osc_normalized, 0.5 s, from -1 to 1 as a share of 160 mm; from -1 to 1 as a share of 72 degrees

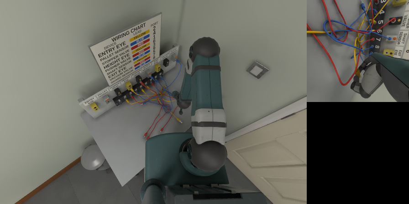R 517 -50 80, 42 -59 -69, 67 72 -20, 4, tips 18 33 106, 18 58 108, 6 45 63. Camera 5 171 941, 47 -1 -88, -2 -100 0

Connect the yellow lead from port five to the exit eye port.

[0.369, 0.115, 0.385, -0.303, 0.132, 0.376, 0.99, 0.004, 0.031, -0.015, 0.006, -0.027, -0.013, 0.000, 0.000, 0.000]
